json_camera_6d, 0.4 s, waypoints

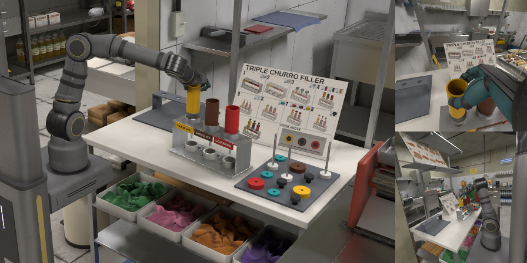R -13 -156 1890, -23 38 89, 96 -9 28, 41, tips 13 13 104, 18 66 105, 3 67 105. Base. Camera 890, 3 -91 -41
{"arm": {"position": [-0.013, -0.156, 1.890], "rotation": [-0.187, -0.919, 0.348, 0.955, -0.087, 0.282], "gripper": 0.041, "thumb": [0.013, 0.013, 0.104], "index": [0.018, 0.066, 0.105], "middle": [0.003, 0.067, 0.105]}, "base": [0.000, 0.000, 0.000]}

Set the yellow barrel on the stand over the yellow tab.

{"arm": {"position": [-0.013, -0.145, 1.890], "rotation": [-0.188, -0.918, 0.349, 0.955, -0.087, 0.285], "gripper": 0.026, "thumb": [0.014, 0.031, 0.101], "index": [0.017, 0.053, 0.103], "middle": [0.003, 0.059, 0.104]}, "base": [0.000, 0.000, 0.000]}
